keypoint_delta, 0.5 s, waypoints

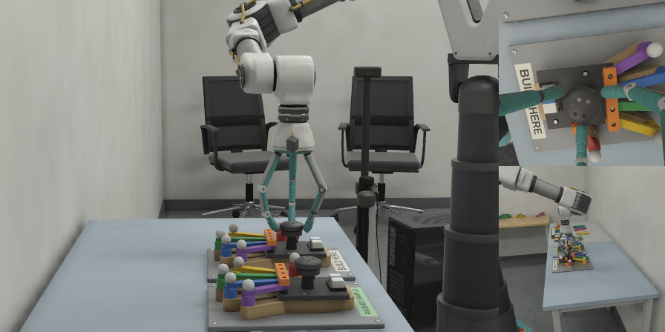R 84 366 1538, -1 100 0, -83 0 55, 54, tips 0 -34 199, 29 17 199, -29 16 199. Base. Camera 458, 0 16 99, 100 0 0

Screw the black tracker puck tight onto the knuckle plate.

R499501500499499579506500420t500501500i499500500m500500500 B500500500
